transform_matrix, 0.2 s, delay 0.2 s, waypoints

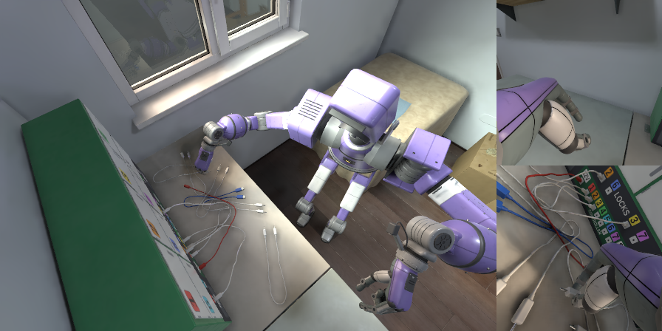R 399 -547 40, 9 -28 -96, 96 29 0, 0, tips 12 36 124, 18 56 126, 7 44 63, -10 42 56. L 540 202 302, 43 -44 -79, -85 -50 -19, 13, tips 15 -27 124, 15 -67 125, 6 -44 74, -10 -40 66. Base. Camera 717 36 1006, -40 -37 -84, -59 81 -7
right matrix: -0.279 0.956 0.089 0.399 0.915 0.293 -0.279 -0.547 -0.293 0.004 -0.956 0.040; gripper: 0.000; thumb: 0.012 0.036 0.124; index: 0.018 0.056 0.126; middle: 0.007 0.044 0.063; ring: -0.010 0.042 0.056
left matrix: 0.314 -0.847 0.430 0.540 -0.750 -0.499 -0.435 0.202 0.583 -0.186 -0.791 0.302; gripper: 0.013; thumb: 0.015 -0.027 0.124; index: 0.015 -0.067 0.125; middle: 0.006 -0.044 0.074; ring: -0.010 -0.040 0.066
base: 0.000 0.000 0.000

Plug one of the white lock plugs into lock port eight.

right matrix: -0.104 0.994 0.028 0.388 0.950 0.108 -0.292 -0.542 -0.293 -0.004 -0.956 0.022; thumb: 0.017 0.058 0.115; index: 0.020 0.033 0.116; ring: -0.010 0.041 0.057
left matrix: 0.313 -0.846 0.431 0.539 -0.745 -0.500 -0.441 0.202 0.589 -0.183 -0.787 0.302; thumb: 0.016 -0.026 0.124; index: 0.015 -0.066 0.125; middle: 0.006 -0.044 0.073
